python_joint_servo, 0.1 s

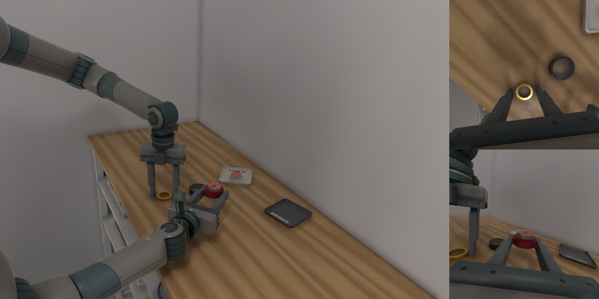R joints 5 -8 -20 83 -102 22 -84, 646 128 885, 74 67 -4, 67 -74 0, 56. L joints 57 46 -84 105 63 -79 -60, 531 255 834, 0 0 -100, 86 -51 0, 60. Torso joints 830. Base. Camera 255 -688 1433, 41 81 -41, 90 -43 5
right.servo_j([0.090, -0.138, -0.351, 1.446, -1.780, 0.377, -1.465])
right.gripper.move(0.056)
left.servo_j([0.997, 0.802, -1.464, 1.836, 1.103, -1.379, -1.051])
left.gripper.move(0.060)
torso.move(0.830)
base.move(0.000, 0.000, 0.000)

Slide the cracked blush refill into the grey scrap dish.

right.gripper.move(0.046)
left.servo_j([1.003, 0.803, -1.461, 1.844, 1.108, -1.387, -1.046])
